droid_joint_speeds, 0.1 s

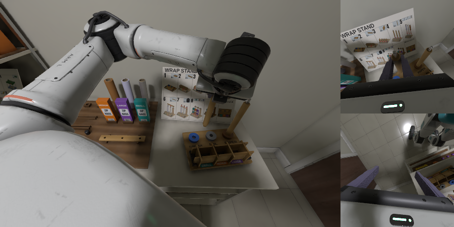R joints -1 116 21 111 -58 97 -152, 340 -390 311, 0 0 -100, 0 100 0, 128. L joints 105 25 -91 116 -119 99 101, 524 101 270, 69 18 -71, 24 -97 -1, 24. Torso joints 354. Base. Head 34 45. Camera 137 45 525, 59 39 -71, 56 -83 0

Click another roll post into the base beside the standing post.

[-0.01, 0.02, 0.01, 0.00, 0.01, -0.01, 0.01, 0.00, -0.19, -0.25, -0.11, -0.19, -0.25, -0.20, 0.01, 1.00, 0.000, 0.000, 0.000, 0.00, 0.00, 0.00]
